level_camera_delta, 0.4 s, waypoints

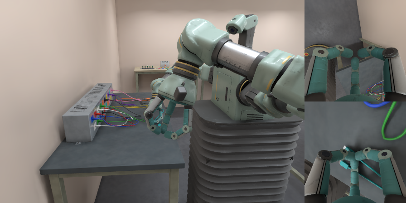R -5 478 1080, -15 87 -47, 27 49 83, 0, tips 0 -6 131, 7 3 132, -7 2 132. L 20 217 421, -35 93 -14, -85 -38 -36, 12, tips 0 14 132, 12 -7 132, -12 -7 133. Base. Camera 487, 0 30 95, 100 2 0

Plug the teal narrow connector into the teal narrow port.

R500476500500500500516t500517486i478489477m524488476 L500500500500500500501t500500500i500500500m500500501 B500500500
